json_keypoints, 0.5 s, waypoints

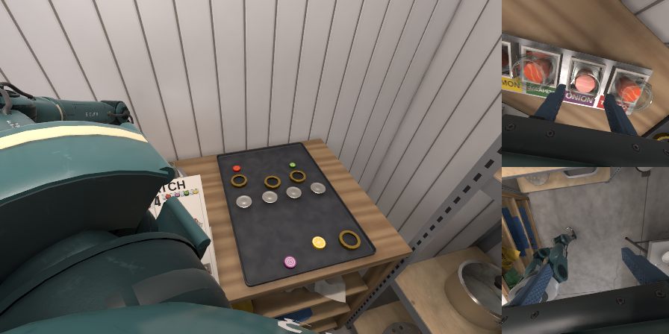R 113 -427 437, 0 0 -100, -34 -94 0, 110. L 167 737 110, -1 0 -100, 100 -7 -1, 61. Base. Head 50 42. Camera 83 64 634, 48 57 -67, 77 -64 0
{"right": {"points": [113.1, -426.7, 557.3, 134.7, -365.5, 437.2, 91.1, -488.0, 437.4]}, "left": {"points": [167.5, 737.6, 230.2, 207.2, 734.5, 109.9, 126.2, 739.9, 110.5]}, "base": [0.0, 0.0, 0.000], "head": [0.872, 0.731]}

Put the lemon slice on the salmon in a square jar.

{"right": {"points": [112.9, -426.9, 557.0, 134.5, -365.7, 436.9, 90.8, -488.2, 437.0]}, "left": {"points": [232.4, 672.6, 257.0, 268.0, 669.3, 136.9, 195.8, 675.8, 137.1]}, "base": [0.2, -0.1, 0.000], "head": [0.870, 0.731]}
